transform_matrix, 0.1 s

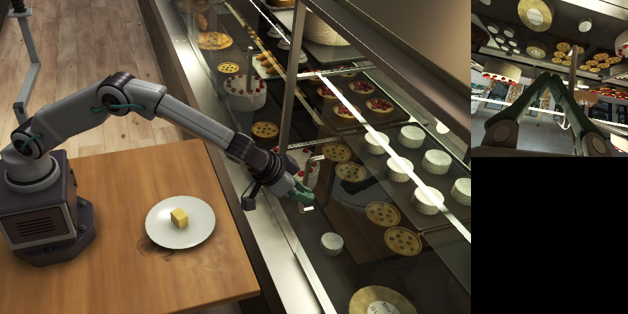R 586 -315 1000, 69 -4 -72, 5 100 -1, 0. Camera 245 -871 1632, 24 73 -64, 96 -29 2
matrix: -0.718 0.045 0.695 0.586 0.028 0.999 -0.036 -0.315 -0.696 -0.007 -0.718 1.000; gripper: 0.000

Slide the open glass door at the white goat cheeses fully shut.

matrix: -0.711 0.046 0.702 0.594 0.032 0.999 -0.033 -0.294 -0.703 -0.001 -0.711 1.001
